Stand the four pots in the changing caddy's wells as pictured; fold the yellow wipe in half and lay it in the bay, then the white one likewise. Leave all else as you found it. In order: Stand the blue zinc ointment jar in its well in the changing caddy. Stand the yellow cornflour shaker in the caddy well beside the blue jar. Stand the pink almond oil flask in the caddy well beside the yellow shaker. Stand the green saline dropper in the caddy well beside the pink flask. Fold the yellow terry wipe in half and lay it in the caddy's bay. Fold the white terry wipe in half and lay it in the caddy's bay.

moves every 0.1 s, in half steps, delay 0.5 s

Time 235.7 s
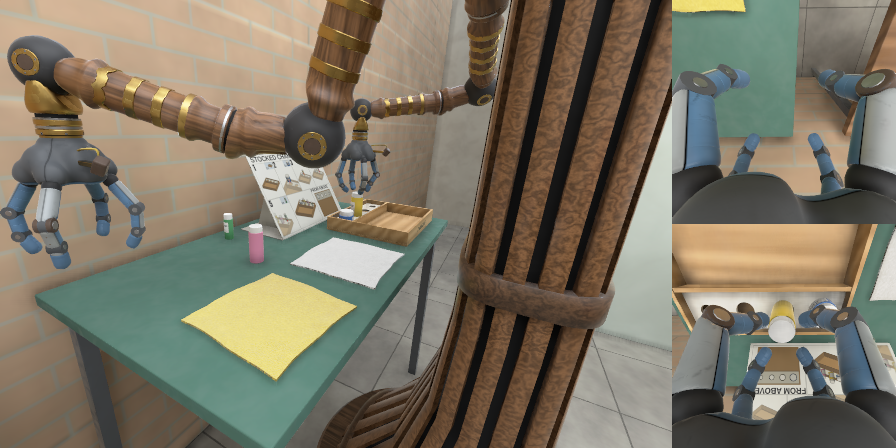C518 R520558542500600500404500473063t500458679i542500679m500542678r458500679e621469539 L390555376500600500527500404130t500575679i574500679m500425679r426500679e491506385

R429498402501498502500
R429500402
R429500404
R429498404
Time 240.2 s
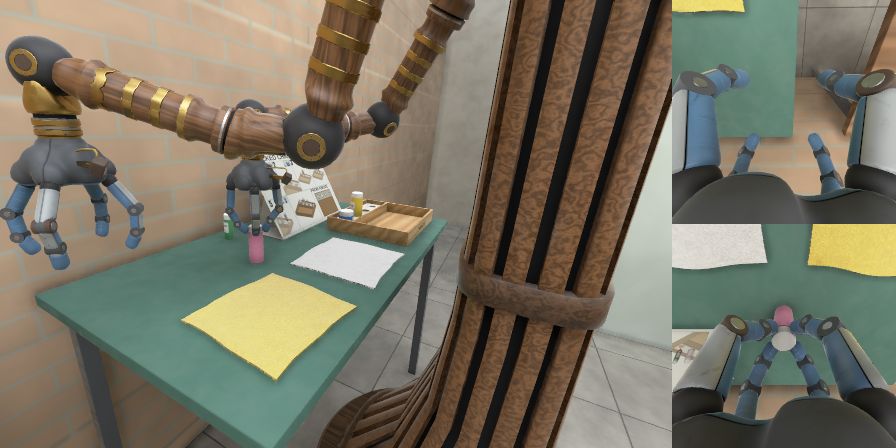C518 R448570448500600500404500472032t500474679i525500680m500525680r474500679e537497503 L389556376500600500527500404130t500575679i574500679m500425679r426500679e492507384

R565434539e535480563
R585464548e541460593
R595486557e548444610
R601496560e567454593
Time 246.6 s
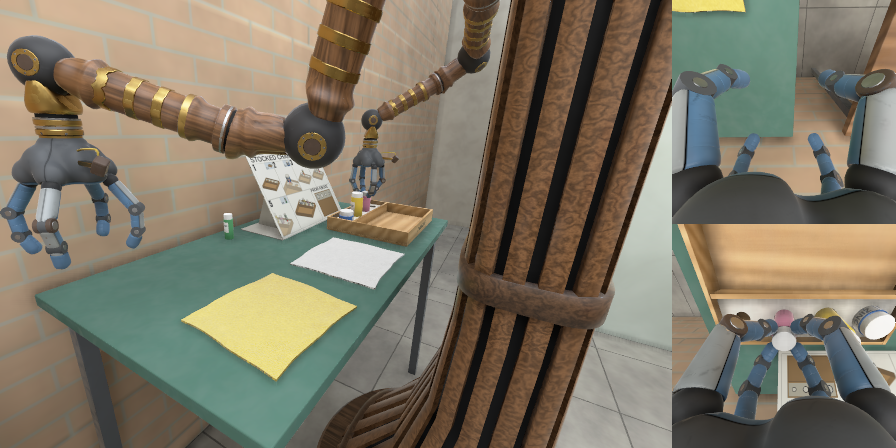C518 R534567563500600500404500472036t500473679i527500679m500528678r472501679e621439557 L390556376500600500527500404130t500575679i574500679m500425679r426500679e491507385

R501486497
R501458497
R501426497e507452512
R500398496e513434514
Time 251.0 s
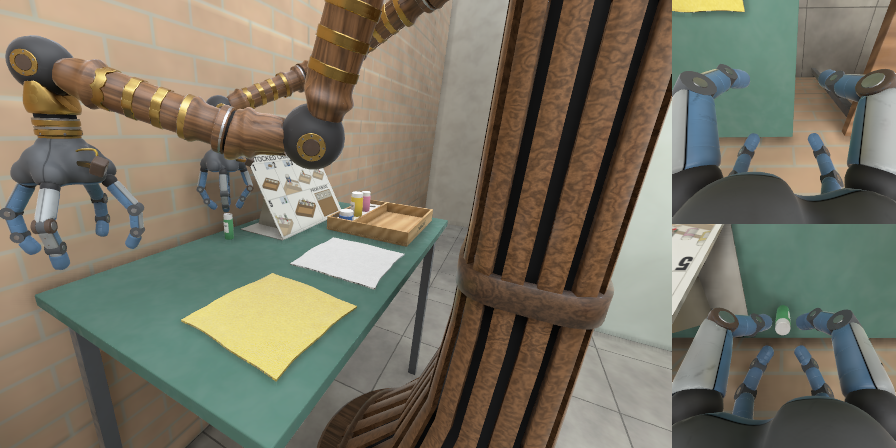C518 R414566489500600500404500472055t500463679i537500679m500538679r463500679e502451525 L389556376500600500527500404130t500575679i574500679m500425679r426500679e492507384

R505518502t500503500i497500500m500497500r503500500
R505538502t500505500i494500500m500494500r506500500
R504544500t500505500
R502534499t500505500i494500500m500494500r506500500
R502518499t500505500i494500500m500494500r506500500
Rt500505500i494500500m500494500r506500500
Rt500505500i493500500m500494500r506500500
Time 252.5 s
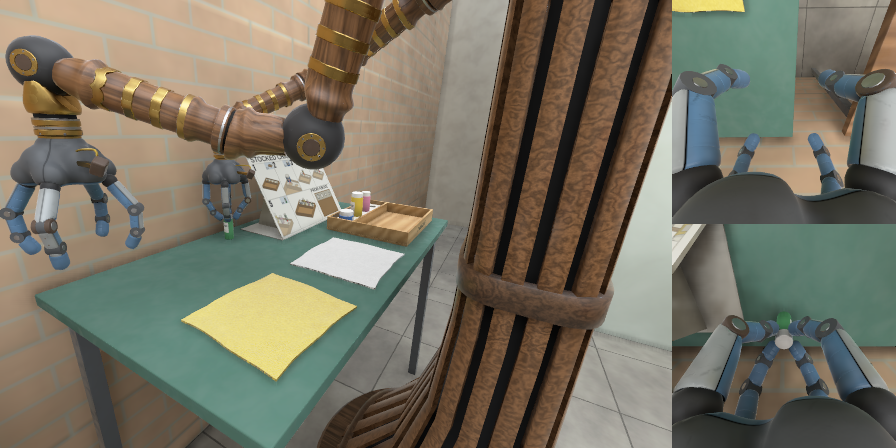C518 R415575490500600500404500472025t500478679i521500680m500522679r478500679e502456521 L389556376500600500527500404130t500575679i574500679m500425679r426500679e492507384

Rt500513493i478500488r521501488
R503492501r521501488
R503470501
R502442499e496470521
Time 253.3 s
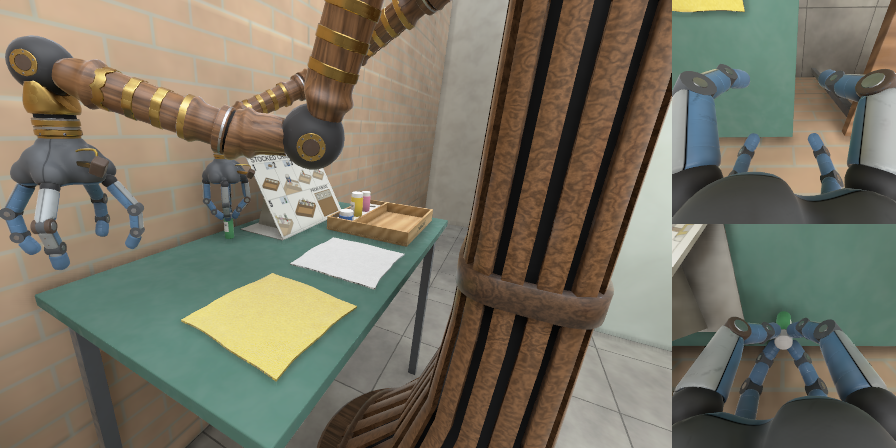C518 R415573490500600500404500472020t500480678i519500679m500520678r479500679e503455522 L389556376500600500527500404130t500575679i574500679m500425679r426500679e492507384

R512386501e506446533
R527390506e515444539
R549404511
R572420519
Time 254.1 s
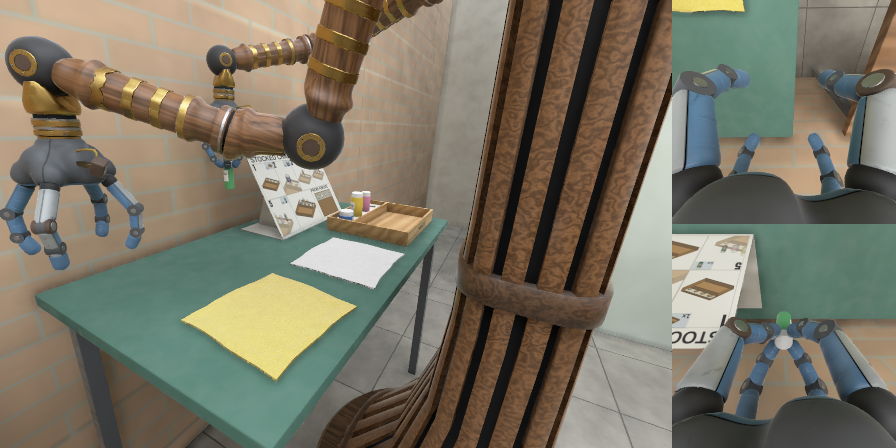C518 R420528491499600501404499472020t500480678i519500679m500520678r479500679e509431542 L389556376500600500527500404130t500575679i574500679m500425679r426500679e492507384

R606500543e592494545
R604500548e594492539
R602500553e599490535
R597498558e601490530
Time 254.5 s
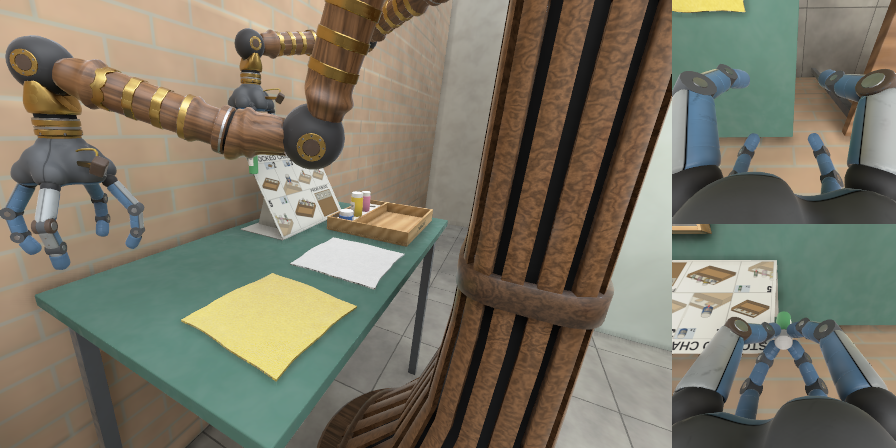C518 R442521498499600500404499472020t500480678i519500679m500520678r479500679e526427555 L390556376500600500527500404130t500575679i574500679m500425679r426500679e492507384

R595498561e601484526
R592500564e600482519
R587500569e600482513
R584498572e600476508
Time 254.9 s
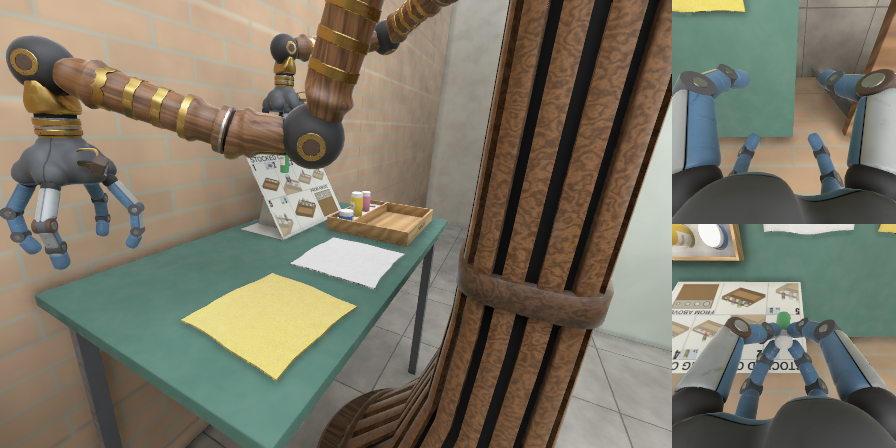C518 R464521509499600500404499472020t500480678i519500679m500520678r479500679e549425565 L390556376500600500527500404130t500575679i574500679m500425679r426500679e492507384

R583498575e597474503
R581498576e595474497
R580498576e591476493
R579498575e585474489
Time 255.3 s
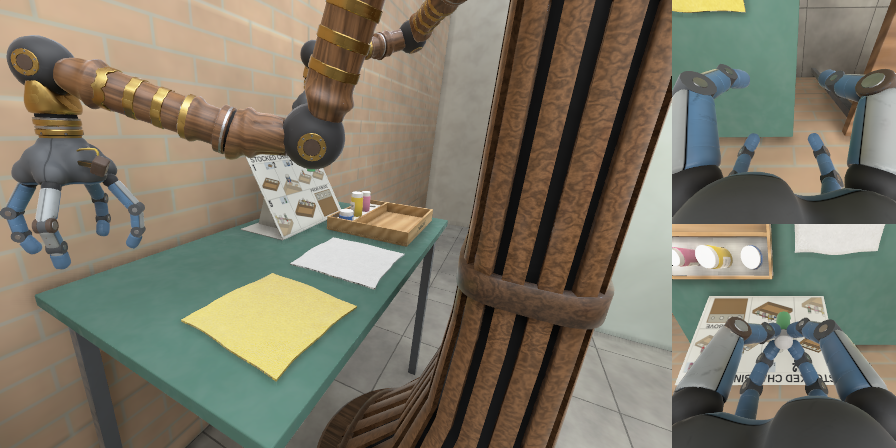C518 R484521524499600500404499472020t500480678i519500679m500520678r479500679e573421570 L390556376500600500527500404130t500575679i574500679m500425679r426500679e491507384

R579498575e581472486
R581498574
R581498576
R580498576
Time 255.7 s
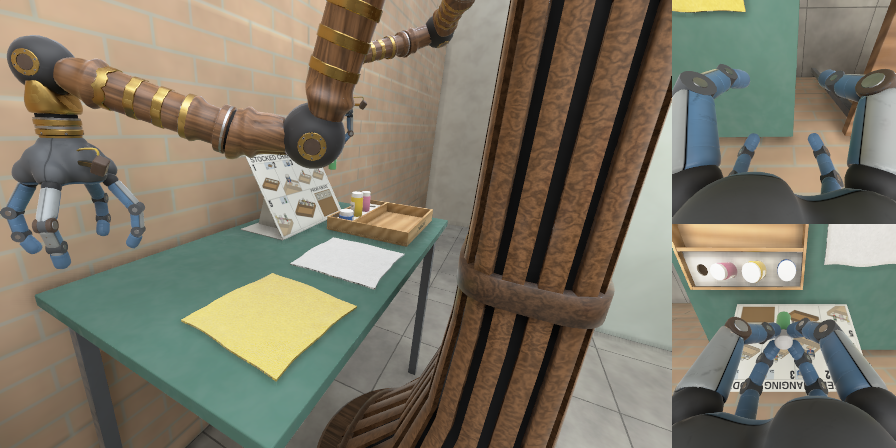C518 R502521541500600500404499472020t500480678i519500679m500520678r479500679e597415569 L390556376500600500527500404130t500575679i574500679m500425679r426500679e491507384

R580504576e562480477
R578512573e548488479
R571534567e536510482
R563560558e528528485
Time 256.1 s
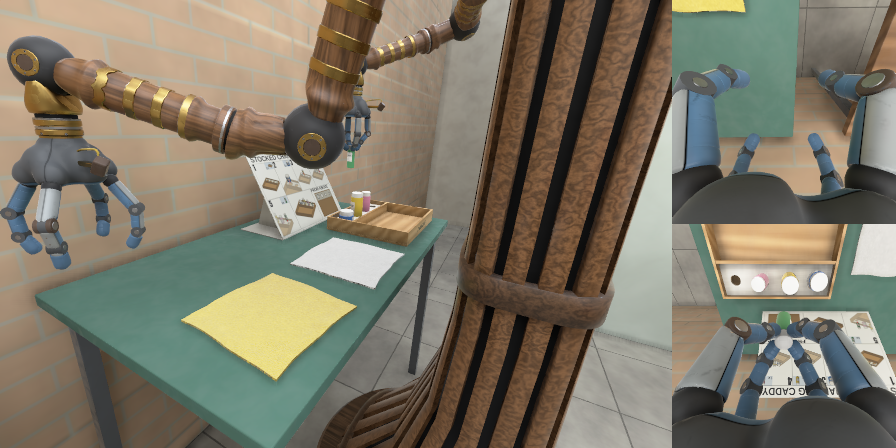C518 R522521561500600500404500472020t500480678i519500679m500520678r479500679e616410565 L390556376500600500527500404130t500575679i574500679m500425679r426500679e491507385

R545582542e509548492
R529596526e492560497
R516604511
R504602498
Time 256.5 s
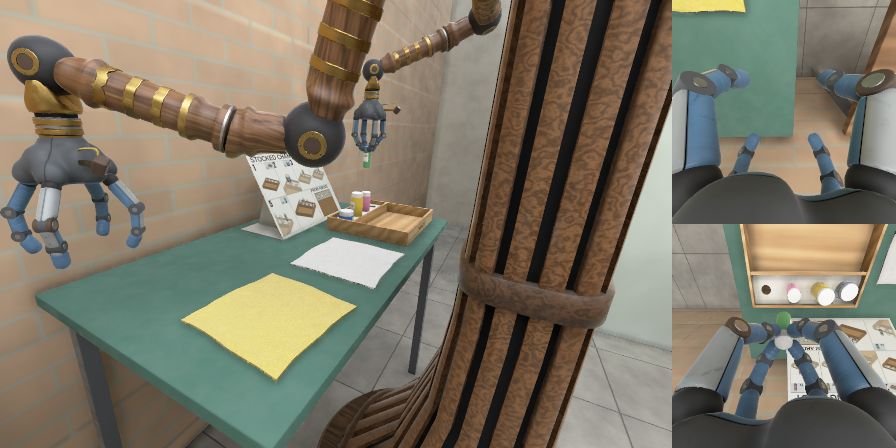C518 R537526576500600499404500472020t500480678i519500679m500520678r479500679e629408560 L390556376500600500527500404130t500575679i574500679m500425679r426500679e491506385

R498582495
R500558496
R500528496
R500506496502500499500
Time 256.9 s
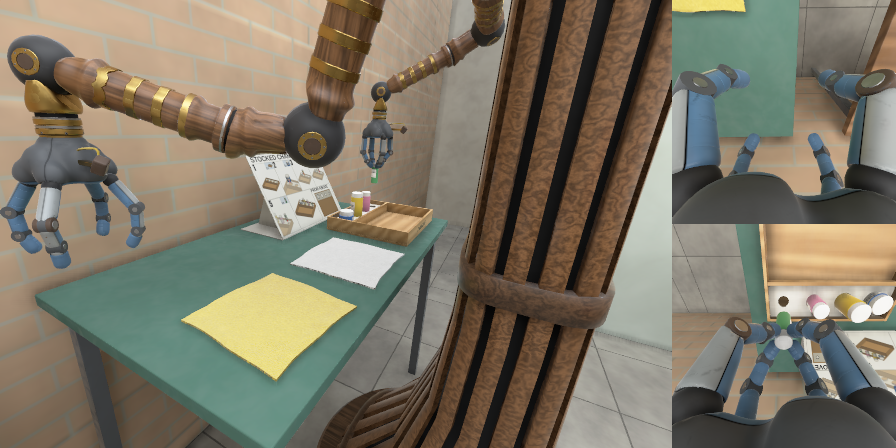C518 R544547583500600499404500472020t500480678i519500679m500520678r479500679e629420558 L390556376500600500527500404130t500575679i574500679m500425679r426500679e491506385

hold
hold
hold
hold
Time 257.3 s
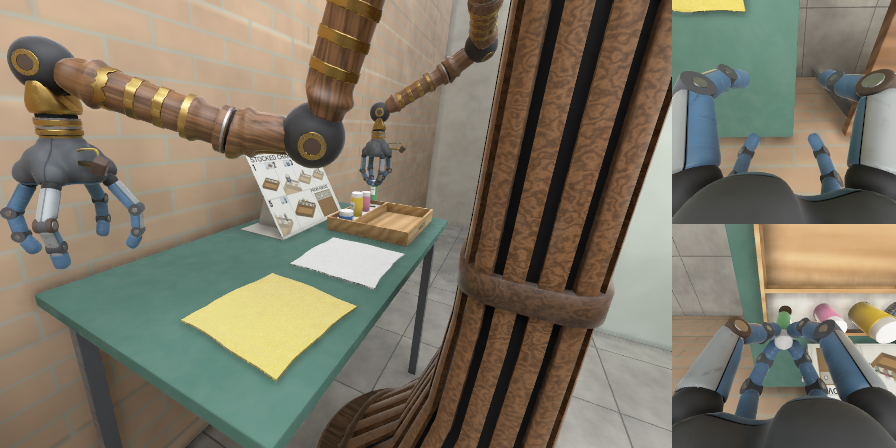C518 R544561583500600500404500472020t500480678i519500679m500520678r479500679e626430557 L390556376500600500527500404130t500575679i574500679m500425679r426500679e491507385

R498496496
R498496495
hold
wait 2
R500514496
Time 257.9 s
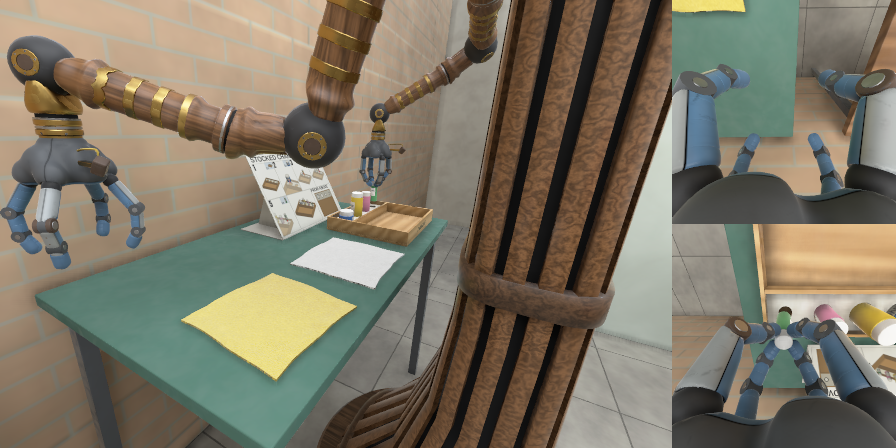C518 R544560583501600500404500472020t500480678i519500679m500520678r479500679e626430557 L390556376500600500527500404130t500575679i574500679m500425679r426500679e491507385

R500528496e487518501
R500528496e487516501
R501520497e491514500
R501518497e491514500
R502520495
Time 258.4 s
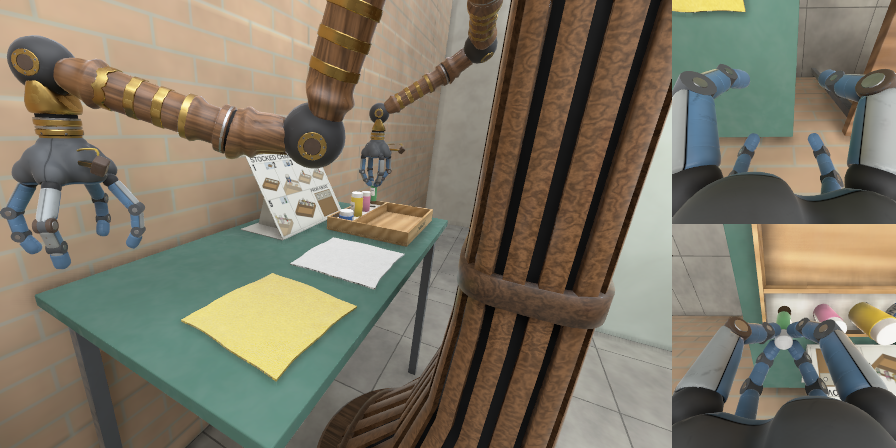C518 R544561582501600500404501472020t500480678i519500679m500520678r479500679e625431557 L390556376500600500527500404130t500575679i574500679m500425679r426500679e491507385

R500524496
R501526497
R501516497
hold
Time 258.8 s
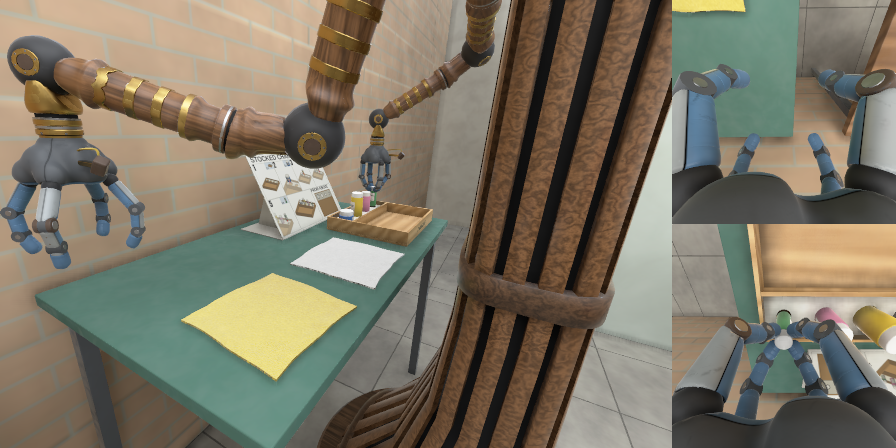C518 R544567582501600500404501472020t500480678i519500679m500520678r479500679e624435557 L390556376500600500527500404130t500575679i574500679m500425679r426500679e491507385

hold
hold
Rt500506497i489500495m501490495r511501494
Rt500500499i499500500m500499500r501500500
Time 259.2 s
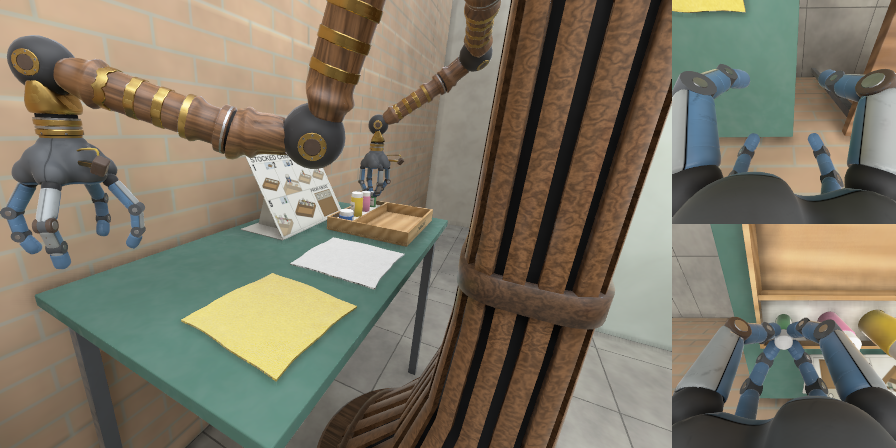C518 R544573582501600500404500472020t500480678i519500679m500520678r479500678e622438557 L390556376500600500527500404130t500575679i574500679m500425679r426500679e491507385

Rt500499500i501500500m500501500r499500500
Rt500499500i501500500m500502500r498500500
Rt500498499i502500499m500502499r498500499
Ri502500499m500502499r498500499
Rt500491500i511500499m500508500r492500500
Rt500486501i515500500m500514500r487500500
Rt500482502i519500501m500518501r483500501
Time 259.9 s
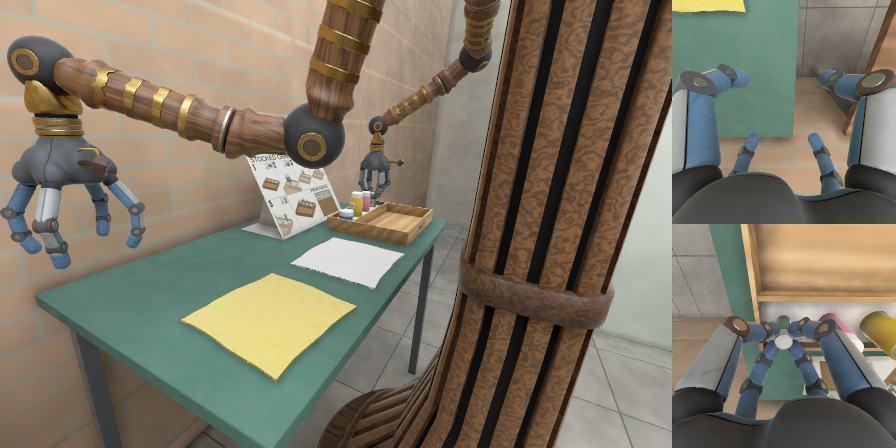C518 R544573582501600500404501472026t500477678i522500679m500523678r477500679e622438557 L390556376500600500527500404130t500575679i574500679m500425679r426500679e491507385

Rt500481501i519500501m500519501r481500501
Rt500482500i519500500m500519500r481500500
Rt500482500i519500500m500519500r481500500
Rt500482500i519500500m500520500r481500500
Rt500482500i519500500m500520500r481500500
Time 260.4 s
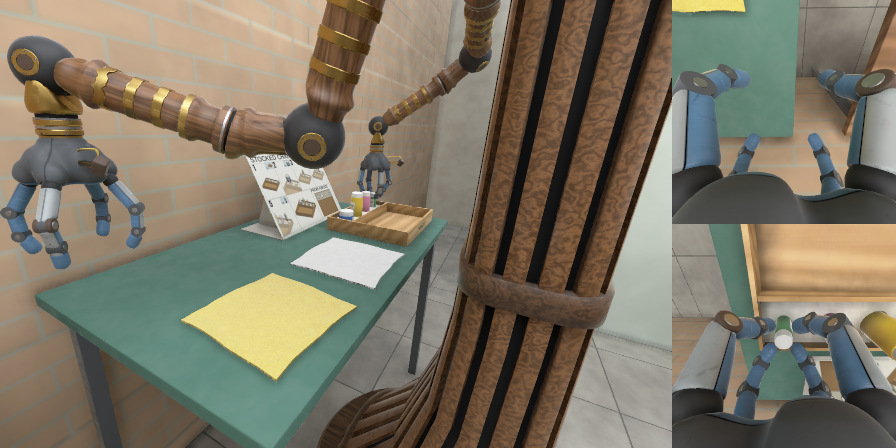C518 R544573582501600500404501472050t500464679i535500679m500534678r466500678e622438557 L390556376500600500527500404130t500575679i574500679m500425679r426500679e491507385

Rt500484500i518500500m500518500r482500500
hold
hold
hold
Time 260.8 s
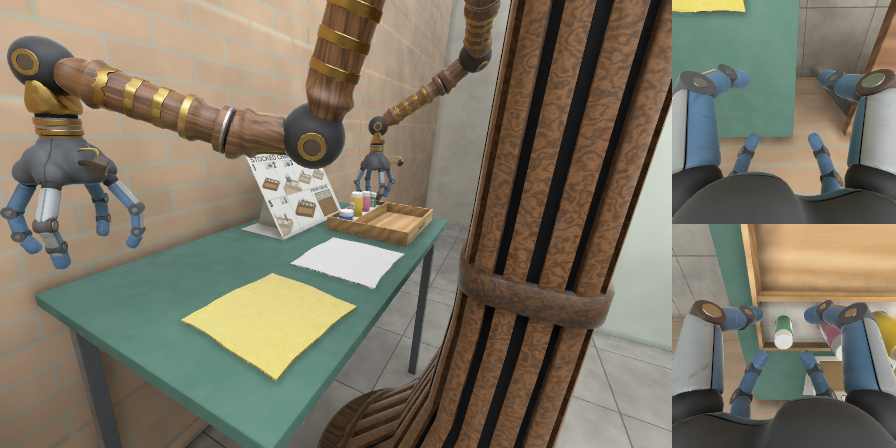C518 R544573582501600500404501472096t500441679i557500679m500557679r443500679e622438557 L390556376500600500527500404130t500575679i574500679m500425679r426500679e491507385

R501484497
R501456497
R503430481498500501500
R505416452497502503500e534450498
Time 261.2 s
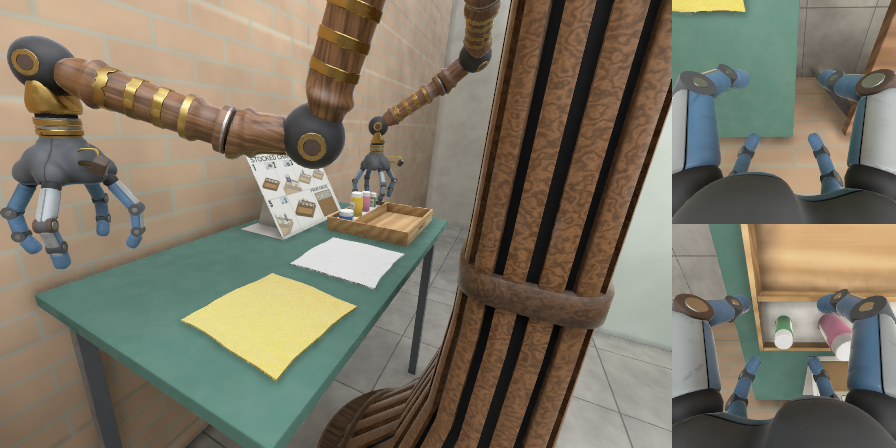C518 R544573582501600500404501472128t500426679i574500679m500574679r426500679e622438557 L390556376500600500527500404130t500575679i574500679m500425679r426500679e491507385

R507428421495502504500e540458491
R510460393493502505500e540484482
R507488377492502506500
R503498374489502505500
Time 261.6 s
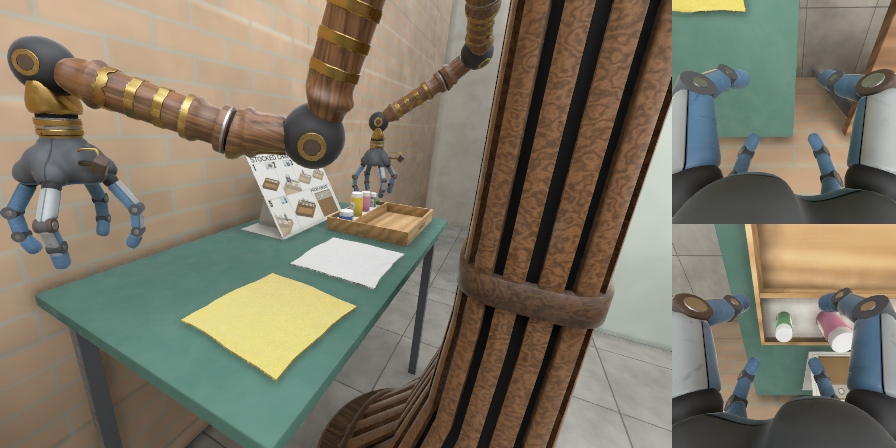C518 R544562579500600500404500472129t500425679i575500679m500574679r426500679e626433557 L390556376500600500527500404130t500575679i574500679m500425679r426500679e491507385

R497498374489500505500
R493500374490500507500
R484500374490502507500 L513502499502500499500
R478498376489502505500e499538487 L537506499507502495500
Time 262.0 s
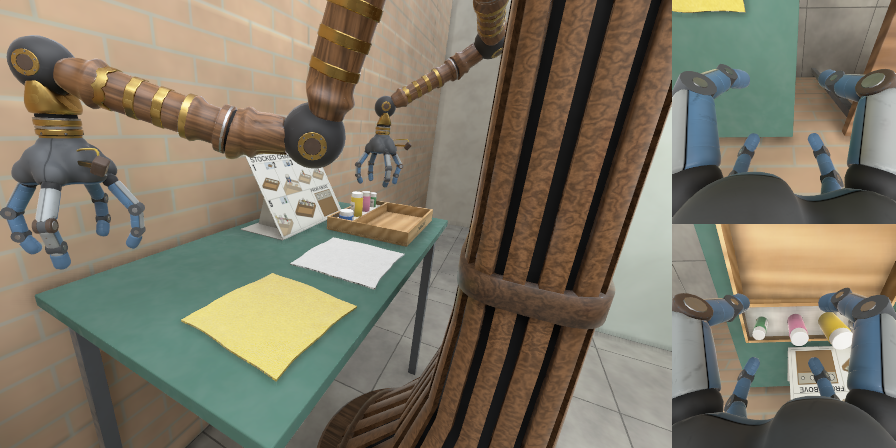C518 R545555556496600495404495474129t500425679i575500679m500574679r426500679e636428553 L390556376500600500527500404130t500575679i574500679m500425679r426500679e491507385

R473498379490502507500e474520509 L559512500510502493500
R466498379490502507500e468526512 L571518503512502493500
R461498382490502507500 L579518505513504490500
R455498384490502507500 L582518503515504489500
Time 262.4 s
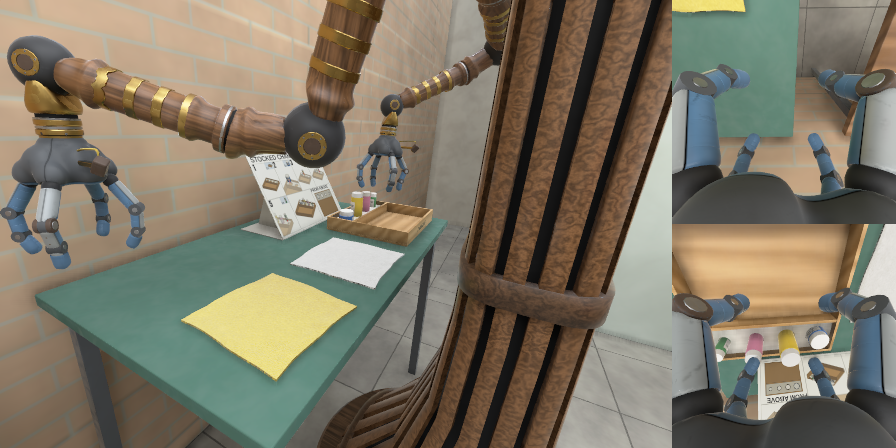C518 R543555532492599489404489476129t500425679i575500679m500574679r426500679e641436547 L391556377500600500527500404130t500575679i574500679m500425679r426500679e492507384

R453498389490502507500e447548508 L580516502514502492500
R454498396489502505500e439544511 L574516500514502492500
R453500398489502505500 L571516502515504489500
R450500395490502507500 L576516504517504488500
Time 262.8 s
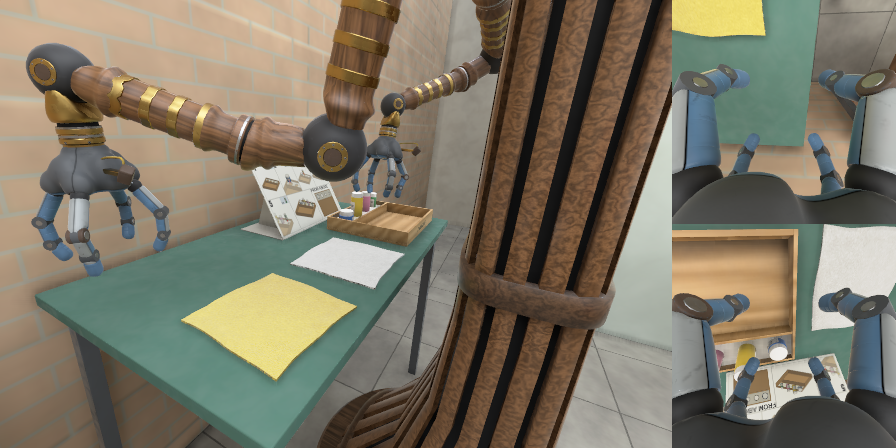C518 R535554503486597482404482479129t500425679i575500679m500574679r426500679e636444547 L408559379506599509525507403130t500575679i574500679m500425679r426500679e503512372

R448498392490502507500 L583516505517502488500
R449498389490502507500 L585518504517502488500
R448498387490502507500e450584452 L583518505516504491500
R449498389490502507500e449584444 L583518505516504491500
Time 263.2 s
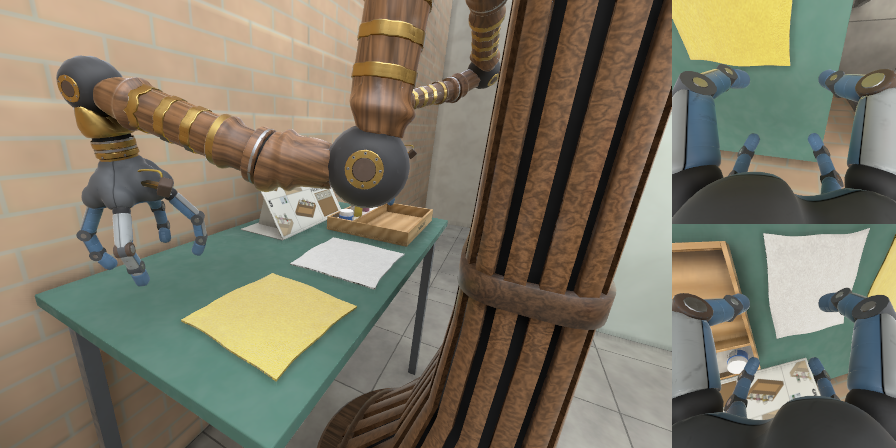C518 R525554482483595475404478482129t500425679i575500679m500574679r426500679e625457546 L422563380511598516523513404130t500575679i574500679m500425679r426500679e513514344

R449500389491502508500e448578442 L583518505517502488500
R449500389491502508500e446572436 L583518505517502488500
R447502390490502507500e446568432 L581516506516504491500
R448512392490502507500e448564427 L581516506516504491500
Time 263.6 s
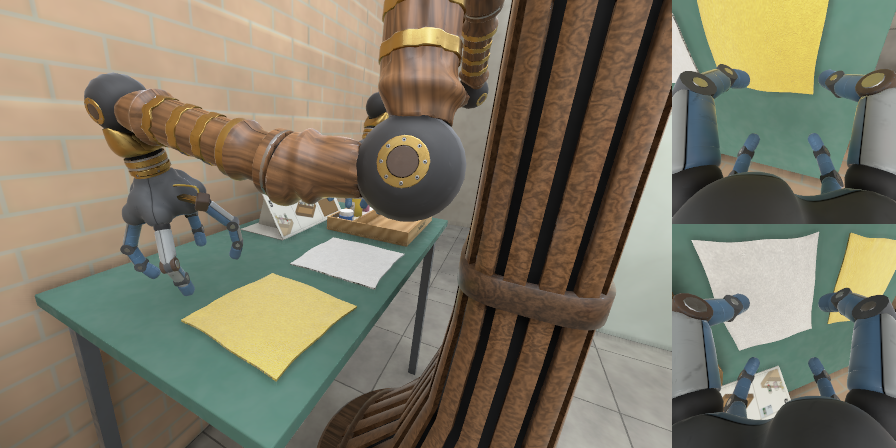C518 R513554457478592468405472485129t500425679i575500679m500574679r426500679e614475537 L440566382518595526523521405130t500575679i574500679m500425679r426500679e522510322

R453530398492502506500e451554434 L579518505516502491500
R462556414492502506500e449536455 L568514505512502493500
R472572436493502505500e455520476 L550510504508502494500
R485570467e468508492 L526504504
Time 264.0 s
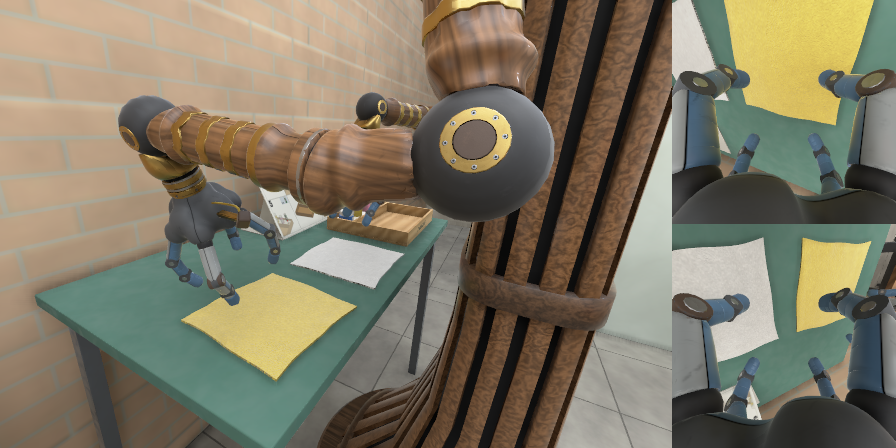C518 R500555430473588461407466489129t500425679i575500679m500574679r426500679e602492523 L460570384526590536522531408130t500575679i574500679m500425679r426500679e533505310

R496554491e482500504 L510500502504500498500
R501528502 L503500501502500499500
hold
hold
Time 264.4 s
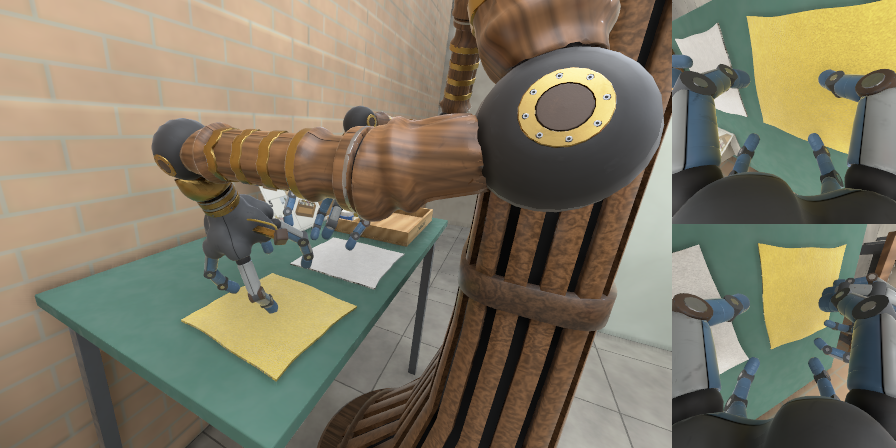C518 R492566413470585457407463492129t500425679i575500679m500574679r426500679e591501512 L472573385530586542522537410130t500575679i574500679m500425679r426500679e541501304

hold
hold
hold
R503500503 L503498501
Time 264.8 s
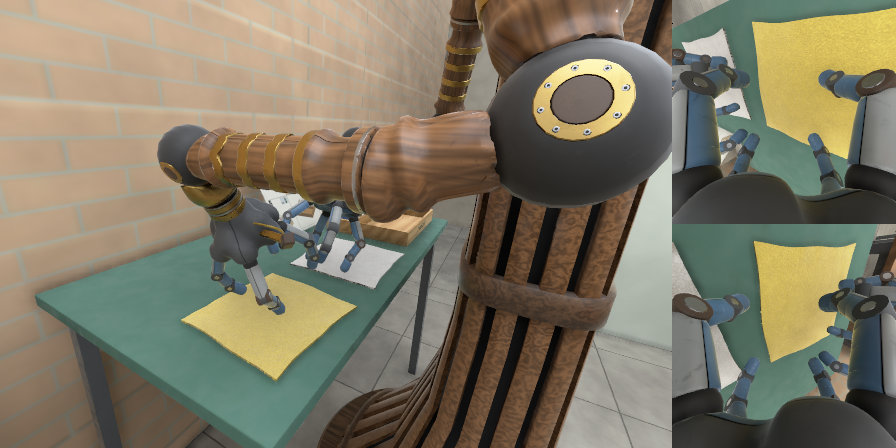C518 R491573411469585457408463492129t500425679i575500679m500574679r426500679e589501512 L473573385530585543523538410130t500575679i574500679m500425679r426500679e541501304

R503502503
hold
hold
R494498485500498500500e477502502 L493500484500498500500
R482498469500496500500e451504498 L482500464
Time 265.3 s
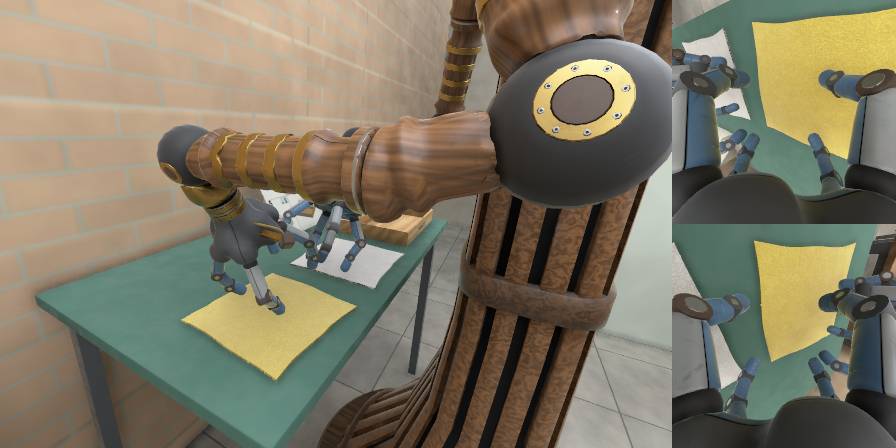C518 R491573412469585457408462492129t500425679i575500679m500574679r426500679e589501512 L473573385530585543523538410130t500575679i574500679m500425679r426500679e541501304

R474500450500496500500e434508490 L473500449500498500500
R468500442500496500500e440514472 L470500441500496500500
R473500449 L472500447500496500500
R482498464500498500500 L483498462
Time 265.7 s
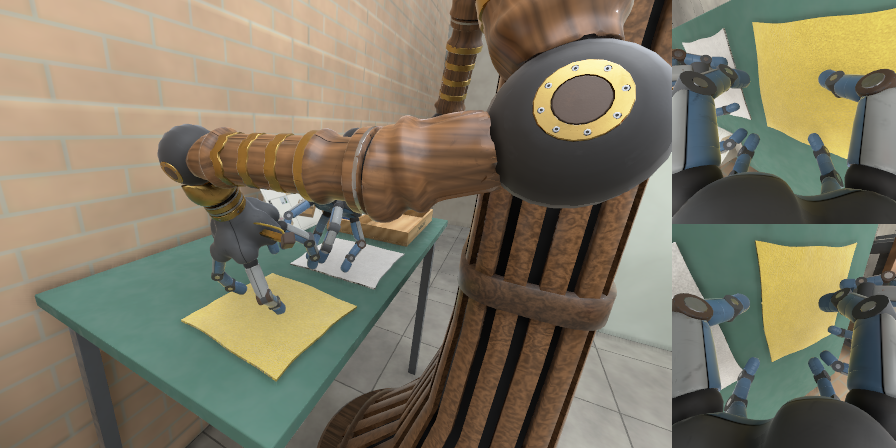C518 R491573411469585457408462492129t500425679i575500679m500574679r426500679e587501513 L472573384530585543523538410130t500575679i574500679m500425679r426500679e541501303

R493498484 L495498483500498500500
L500498496
R503500503499500503500
hold
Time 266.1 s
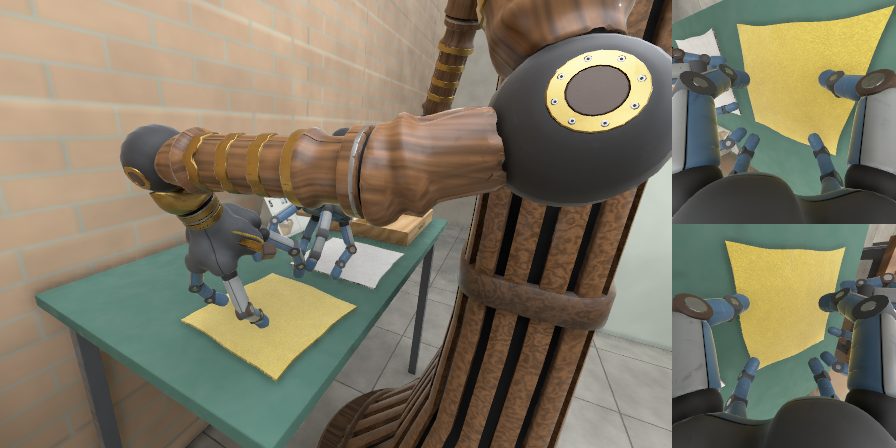C518 R484573399471585456408463489129t500425679i575500679m500574679r426500679e575504507 L465574371530585545526538411130t500575679i574500679m500425679r426500679e541500302

hold
R500514500 L503516501
R500532500 L503532501498500501500
R500538500500498500500 L503536501
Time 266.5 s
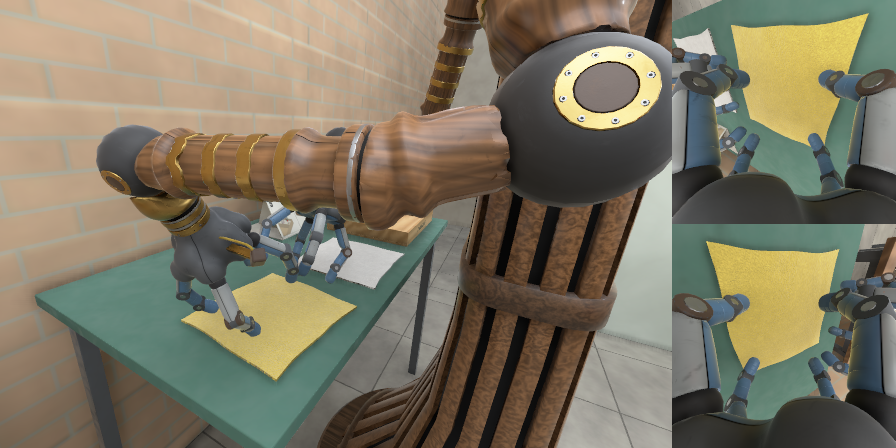C518 R483573397471585456408462489129t500425679i575500679m500574679r426500679e574505505 L465573370529585545526538411130t500575679i574500679m500425679r426500679e541500302

R501534502 L503534501
R501528502 L503528501
R503520501 L503520501
L503510501
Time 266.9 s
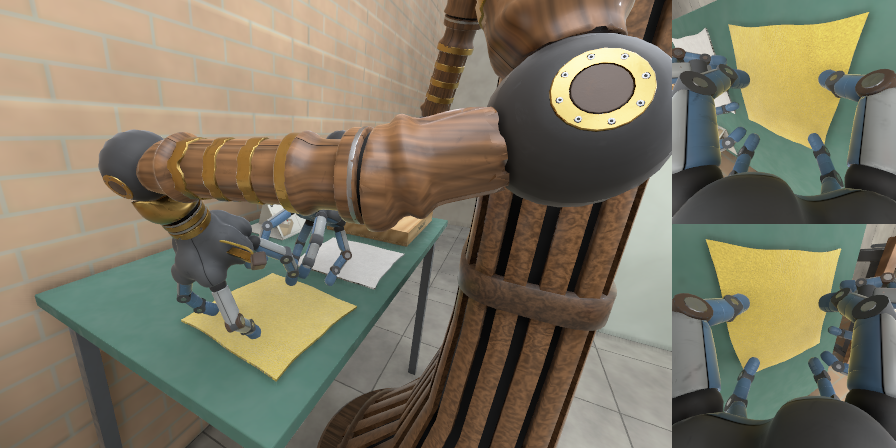C518 R483578397471585455408462488129t500425679i575500679m500574679r426500679e574505504 L465578370529585544526537411130t500575679i574500679m500425679r426500679e540500303

R504502500
Lr499500500
hold
Rt500502500i498500500m500497500r503500500 Lt500497500i498500500m500503500r502500500
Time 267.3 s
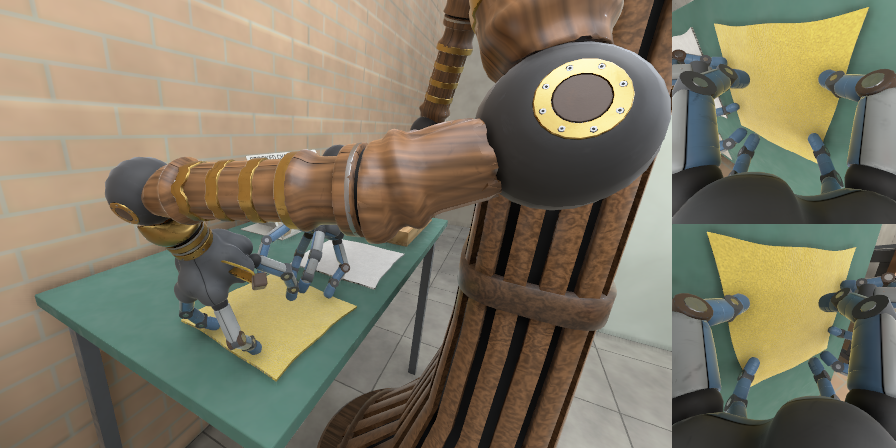C518 R482584398471585455408462488129t500425679i575500679m500574679r426500679e573505503 L465584370529585544526537411130t500575679i574500679m500425679r426500679e540501304

R503504501502500499500t500508500i492500500m500491500r508500500 L502504499498500501500t500491500i492500500m500508500r508500500
R504508505504500498500t500512500i488500500m500488500r512500500 L500508496497500503500t500488500i488500500m500512500r512500500
R505508507505500496500t500512500i488500500m500488500r512499500 L499510494495500504500t500488500i488500500m500512500r512501500
R505508507507500495500t500512500i488500500m500488500r512499500 L498508495495500504500t500488500i488500500m500512500r512502500
R505508507507500497500t500512500i488500500m500488500r512499500 L496508495495500504500t500488500i487500500m500512500r512502500
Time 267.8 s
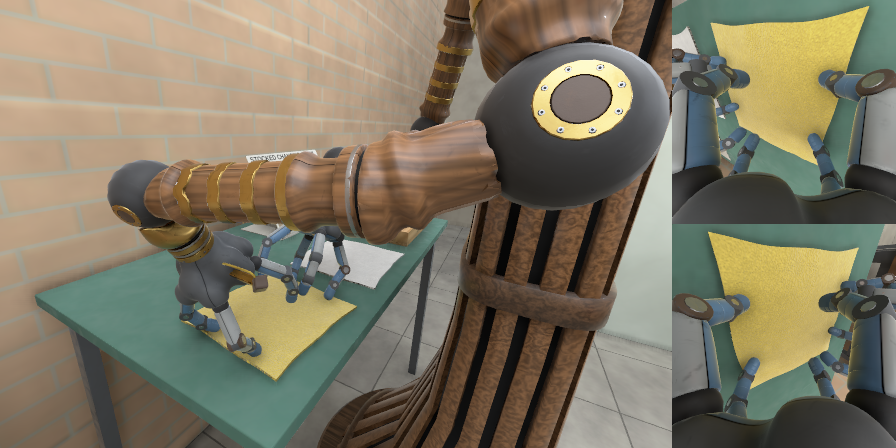C518 R483584398471585455408463488128t500426679i575500679m500574679r426500679e573505503 L465584370529585544526537411129t500575679i574500679m500425679r427500679e540501304

R506508508505500498500t500512500i487500500m500488500r512499500 L497510493495500504500t500488500i487500500m500512500r512502500
R507508510505500498500t500513500i487500500m500488500r512498500e503504492 L497510493496500506500t500488500i487500500m500513500r512502500
R507508510507500497500t500513500i487500500m500488500r512498500 L497508493494500507500t500488500i487500500m500513500r512502500
R505508511507502497500t500513500i487500500m500488500r512498500 L495508493493502505500t500488500i487500500m500513500r512503500
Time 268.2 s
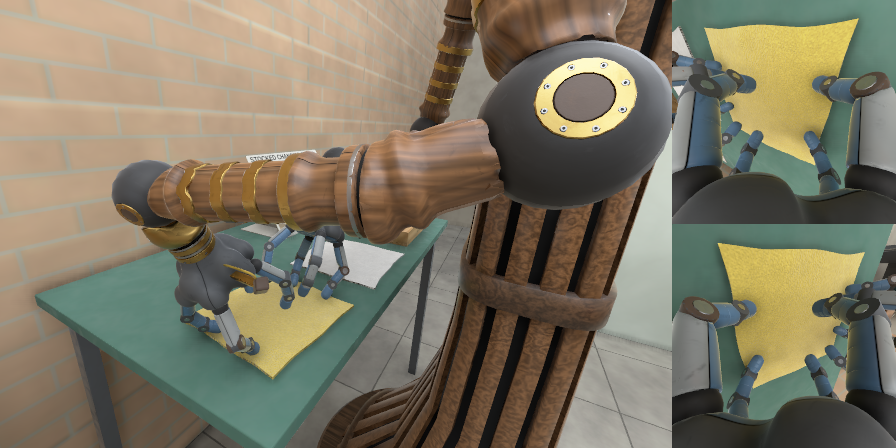C518 R483586399474587459407466486102t500439679i562500679m500561679r438501679e572506502 L464586369527588540526534409104t500562679i561500679m500439679r438498679e540501304

R504508509507502497500t500513500i487500500m500488500r512498500 L495510493495502504500t500488500i487500500m500513500r512503500
R504506509507500497500t500513500i487500500m500488500r512498500 L495508493496500506500t500489500i486500499m500513500r512503500
R507506510507500497500t500513500i486500500m500488500r512498500 L495508493496500506500t500489500i486500499m500513499r512503500
R507508510507500497500t500513500i486500500m500487500r512498500 L495508493495500504500t500489500i487500499m500513499r512503500
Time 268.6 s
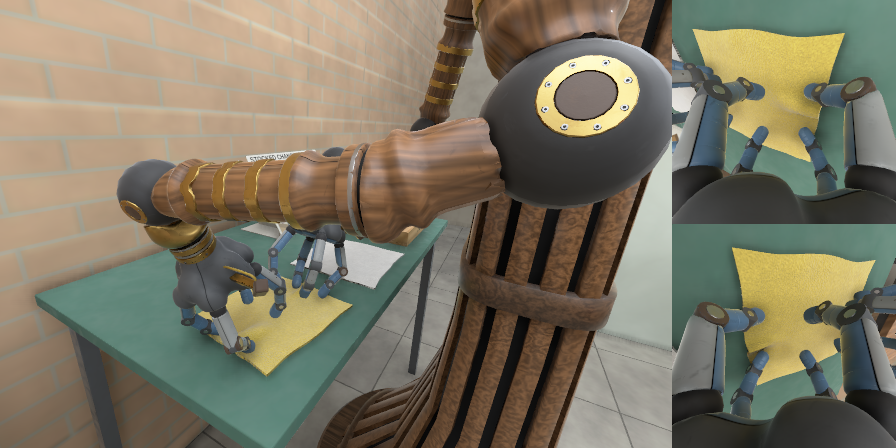C518 R485587401477590463406470484069t500456679i545500679m500545679r454502679e572507500 L463587367523591535525529408071t500546679i544500679m500455679r454497679e540501303

R507506510505500498500t500513500i486500499m500487500r512498500 L495508493493500505500t500489501i488500500m500513500r512503500
R504504509505500498500t500506500i493500499m500487500r512498500 L498506495495500504500t500489500i493500500m500512500r512503500
R505504507t500506499i493500499m500493499r508497500 L498506496497500503500t500490500i495500500m500505500r511503500
R503502503502500499500m500494499r506497499 Lt500503500i496500500m500505500r506503500
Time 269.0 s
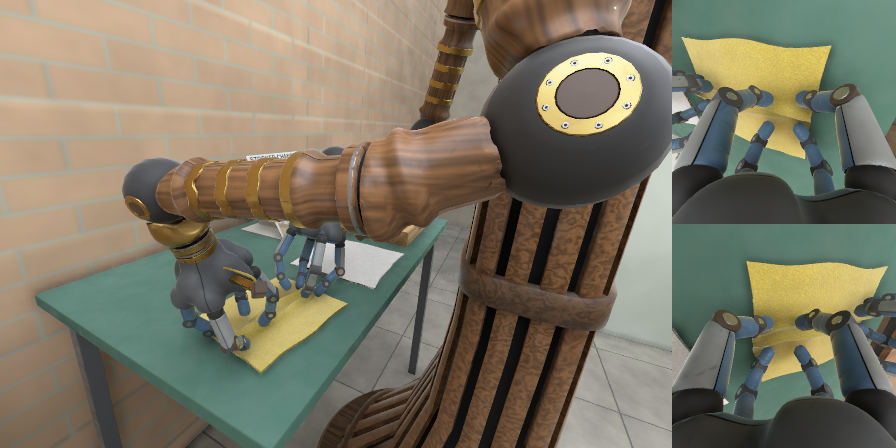C518 R486589402479592468405473484043t500470679i532500680m500533679r466502679e572507499 L462589365521592532524527407045t500533678i530500679m500468679r466497679e540500303

Rt500505498i494500497m500493496r507497496 Lt500497498i493500497m500507497r506503497
Rt500512494i484500491m500482491r518496490 Lt500489494i481500490m500520490r517502490
Rt500517491i479500487m499477486r524496486 Lt500481490i473500483m500528482r525501483
Rt500513492i486500491m499483490r519496489 Lt500481490i474500483m500528481r524501484
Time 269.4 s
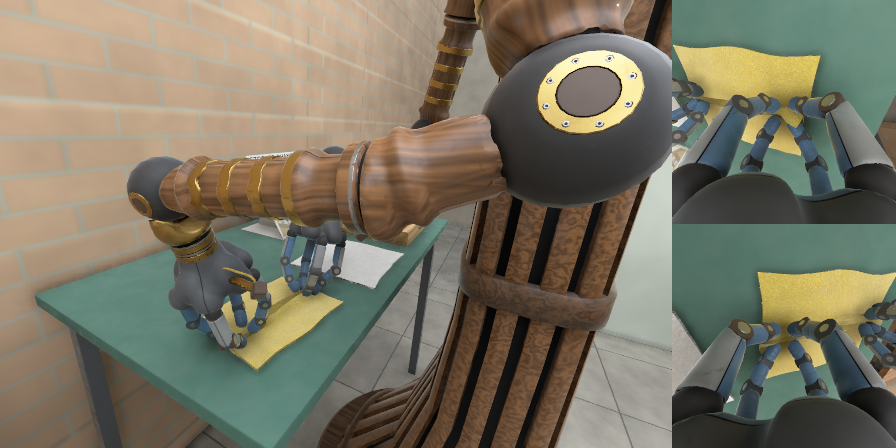C518 R487589404481594471405475483018t500481679i520500679m500520680r478503680e571507498 L461589364519594528523524406020t500520679i520500679m500481680r479497679e540500302

Rt500510494i493501496m500488493r513494493 L501498497t500485491i478499485m500524484r521502487
R502486504t500508496i497501499m500491495r510494495 L501484497t500487492i481498487m501521486r519503488
R501470502t500507497i498501500m500493496r508494496 L502468499t500489494i483498489m501519488r517503490
R501460502t500507496i499501499 L504460498t500490494i484498490m501518489r516503491
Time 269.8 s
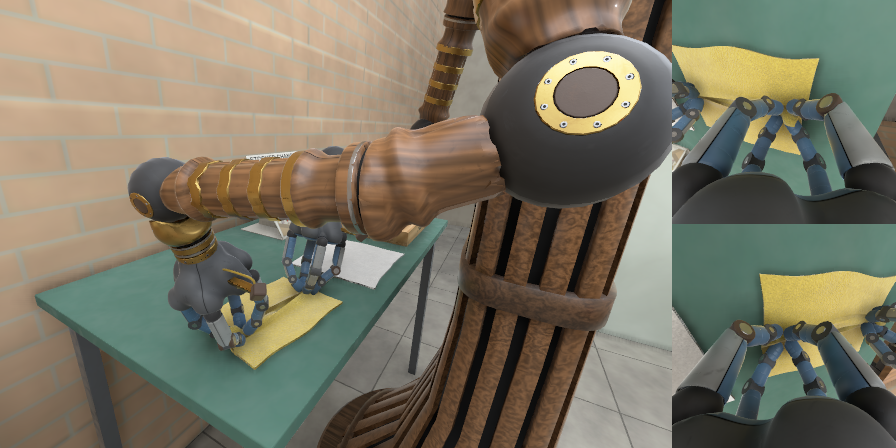C518 R487590404481594471405476483006t500486678i508499673m500511676r485506677e571507498 L460590364519594528523524406010t500516677i512501677m500487677r487498676e540500302

R503456501t500506497i500501500m500495498r506494497 L504456498i485498490m501517489r515503491
R502460499t500505497i502501501m500497499r504494498 L503458501t500491495i486497491m501516490r514503492
R502468499t500504498i503501502m500498499r502494499e502502495 L503466501i487497492m501515491r513503493
R502480499i504501503m500499500r501494500 L502480499t500492495m501514491
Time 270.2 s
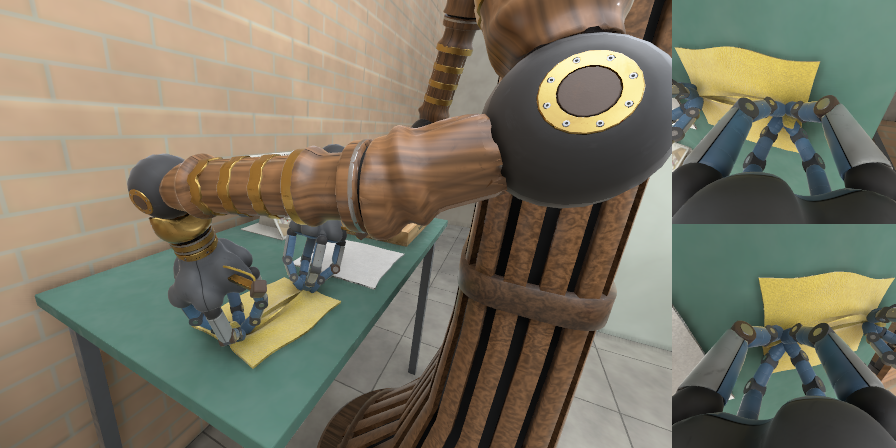C518 R486587404481594471405476483006t500485678i507499674m500511676r486506676e571507499 L461587364519594528523524406007t500515676i511502676m499488677r487497675e540500302

Rt500503498m500499500 Lt500492496i488497493m501514492r512503494
Ri503501502m499500500r501495500 L503498501i489497493m501513492r511503494
Rt500502499i503501501m500501500r501495500 Lt500493496i489497494
Rr500496500 Li490497494m501512493
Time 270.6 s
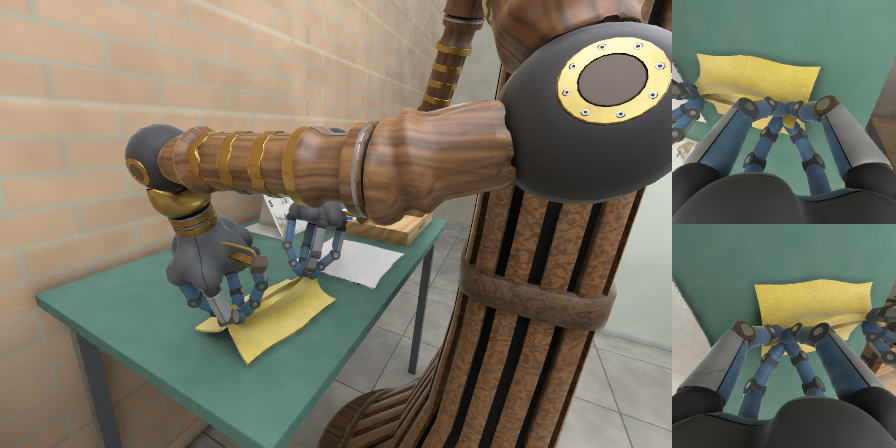C518 R486578404481594471405476483008t500484679i509499674m500512677r485505677e571507499 L461578364518594528523524406007t500515677i511503676m499488677r487497676e541499301

Ri502501501m500501501 Lt500494497i491497495m501511494r510503495
R503498501t500503499i500501500m500499500r502497499 L503496501t500492496i489497494m501513493r511503494
R503484501t500508496i493500496m500493496r509497495 L502484499t500489494i484497490m501518489r516503491
R503466501t500513493i485500491m500486491r516497491 L502466499t500488493i483497490m501519488r517503490
R503450501t500515491i482500489m500482489r520497488 L503448501i483497489
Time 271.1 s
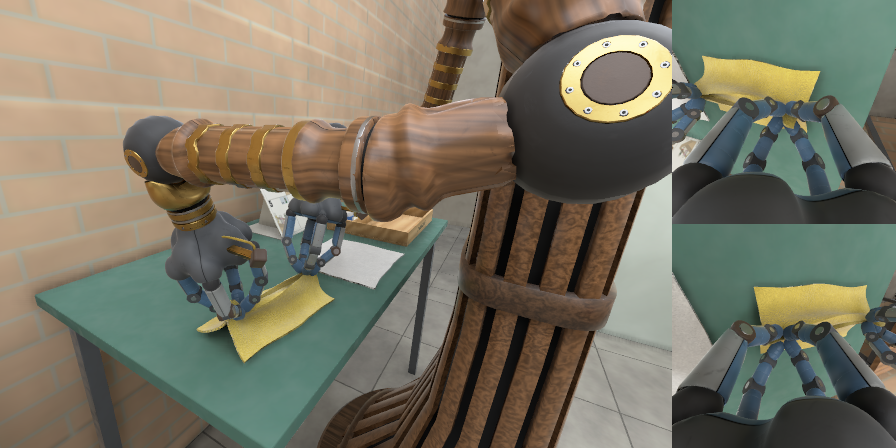C518 R486577403481594471405476483009t500484679i514500677m500513677r483503678e571507499 L461578364519594528523524406007t500515677i511503676m499488677r487497676e541499300

R503438501 L503436501r517503490
R503434501e500504491 L502432499
R503436501 L502436499
R503446501 L502446499
R503462501 L501460502502500499500
